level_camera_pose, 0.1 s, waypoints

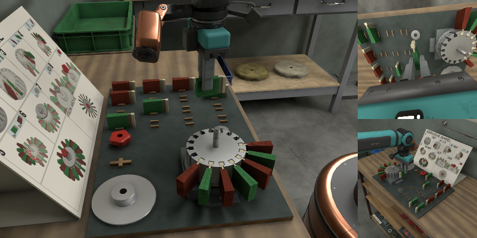R 51 293 557, 0 100 1, 26 1 -97, 13. Camera 441, -1 57 82, 100 1 0
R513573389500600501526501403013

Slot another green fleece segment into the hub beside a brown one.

R507573377500600500533500406000
